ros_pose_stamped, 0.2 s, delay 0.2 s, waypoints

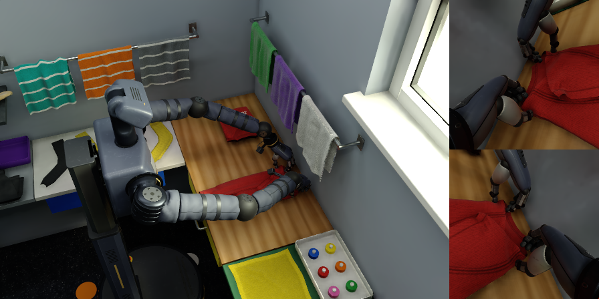R 709 -50 817, 0 0 -100, 77 64 0, 30, tips 15 24 124, 21 70 125, 4 70 125, -12 70 122, -28 72 110. L 710 99 817, 0 0 -100, -76 65 0, 30, tips 15 -24 125, 21 -69 125, 4 -69 125, -12 -70 122, -27 -72 109. Base. Camera 30 -1132 2397, 21 65 -73, 95 -32 -1
right_pose: {position: {x: 0.7092, y: -0.0500, z: 0.8170}, orientation: {x: 0.423, y: 0.906, z: 0.000, w: 0.001}}
right_gripper: {position: 0.0303}
right_thumb: {thumb_x: 0.0148, thumb_y: 0.0243, thumb_z: 0.1242}
right_index: {index_x: 0.0208, index_y: 0.0696, index_z: 0.1250}
right_middle: {middle_x: 0.0035, middle_y: 0.0697, middle_z: 0.1250}
right_ring: {ring_x: -0.0123, ring_y: 0.0697, ring_z: 0.1217}
right_little: {little_x: -0.0279, little_y: 0.0719, little_z: 0.1096}
left_pose: {position: {x: 0.7101, y: 0.0991, z: 0.8169}, orientation: {x: -0.420, y: 0.907, z: 0.002, w: 0.001}}
left_gripper: {position: 0.0298}
left_thumb: {thumb_x: 0.0148, thumb_y: -0.0245, thumb_z: 0.1245}
left_index: {index_x: 0.0207, index_y: -0.0690, index_z: 0.1253}
left_middle: {middle_x: 0.0038, middle_y: -0.0694, middle_z: 0.1253}
left_ring: {ring_x: -0.0121, ring_y: -0.0696, ring_z: 0.1217}
left_little: {little_x: -0.0274, little_y: -0.0720, little_z: 0.1090}
base: {forward: 0.0000, left: 0.0000, turn_left: 0.000}

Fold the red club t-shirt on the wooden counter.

right_pose: {position: {x: 0.7095, y: -0.0503, z: 0.8130}, orientation: {x: 0.417, y: 0.909, z: 0.002, w: -0.001}}
right_gripper: {position: 0.0178}
right_thumb: {thumb_x: 0.0151, thumb_y: 0.0309, thumb_z: 0.1243}
right_index: {index_x: 0.0208, index_y: 0.0632, index_z: 0.1251}
right_middle: {middle_x: 0.0035, middle_y: 0.0618, middle_z: 0.1250}
right_ring: {ring_x: -0.0123, ring_y: 0.0614, ring_z: 0.1218}
right_little: {little_x: -0.0270, little_y: 0.0627, little_z: 0.1096}
left_pose: {position: {x: 0.7103, y: 0.0993, z: 0.8144}, orientation: {x: -0.424, y: 0.906, z: -0.001, w: -0.005}}
left_gripper: {position: 0.0138}
left_thumb: {thumb_x: 0.0149, thumb_y: -0.0335, thumb_z: 0.1246}
left_index: {index_x: 0.0206, index_y: -0.0609, index_z: 0.1254}
left_middle: {middle_x: 0.0043, middle_y: -0.0613, middle_z: 0.1254}
left_ring: {ring_x: -0.0121, ring_y: -0.0614, ring_z: 0.1218}
left_little: {little_x: -0.0276, little_y: -0.0637, little_z: 0.1090}
base: {forward: 0.0001, left: 0.0000, turn_left: 0.001}
